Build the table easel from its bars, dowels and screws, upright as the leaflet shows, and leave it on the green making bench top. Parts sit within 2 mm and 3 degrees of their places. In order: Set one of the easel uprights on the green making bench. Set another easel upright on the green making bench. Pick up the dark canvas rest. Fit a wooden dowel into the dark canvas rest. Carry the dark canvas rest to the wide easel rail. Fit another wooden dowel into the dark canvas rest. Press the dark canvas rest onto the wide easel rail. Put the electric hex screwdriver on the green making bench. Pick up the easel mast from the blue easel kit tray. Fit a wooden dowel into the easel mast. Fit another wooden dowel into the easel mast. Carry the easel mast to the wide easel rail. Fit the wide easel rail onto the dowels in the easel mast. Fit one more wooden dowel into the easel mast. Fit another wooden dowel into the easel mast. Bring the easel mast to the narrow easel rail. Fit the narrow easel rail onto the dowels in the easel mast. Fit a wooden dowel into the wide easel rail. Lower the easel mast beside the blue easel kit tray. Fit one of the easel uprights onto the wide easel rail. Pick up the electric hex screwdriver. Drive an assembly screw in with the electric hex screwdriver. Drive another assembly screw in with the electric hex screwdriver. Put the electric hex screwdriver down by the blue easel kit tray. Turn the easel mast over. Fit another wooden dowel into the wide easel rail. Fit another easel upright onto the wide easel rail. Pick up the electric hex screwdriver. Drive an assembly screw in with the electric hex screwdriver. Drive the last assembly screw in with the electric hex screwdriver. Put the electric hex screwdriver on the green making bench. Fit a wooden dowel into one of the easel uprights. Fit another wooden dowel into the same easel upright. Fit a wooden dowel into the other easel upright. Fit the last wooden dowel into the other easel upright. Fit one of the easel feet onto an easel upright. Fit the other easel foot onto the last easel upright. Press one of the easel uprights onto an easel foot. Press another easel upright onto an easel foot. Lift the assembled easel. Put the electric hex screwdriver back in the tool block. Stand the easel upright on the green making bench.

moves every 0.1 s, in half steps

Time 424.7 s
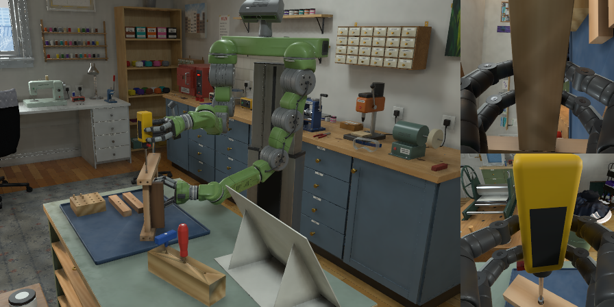C516 R428586615418515445445500583034t519479643i518529646m482530646r482480642e491598722 L428653645400498498498600499042t519531643i518472644m482473644r482531645e553627681

R498522501 Li503559458m503558458r503437457
Li503559458m503558458r503437457
R499524503 Li503559458m503558458r503437457
R499524503 Li503559458m503558458r503437457
Li503559458m503558458r503437457
